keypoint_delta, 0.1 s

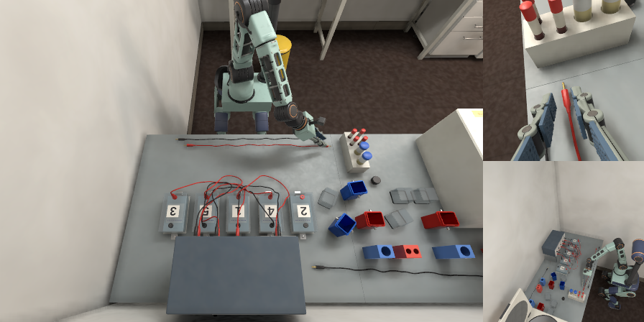R 358 835 507, 71 71 0, -1 0 -100, 24. Base. Camera 889, 0 90 44, 100 0 0

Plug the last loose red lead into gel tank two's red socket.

R518515500499500495499500504 B500500500
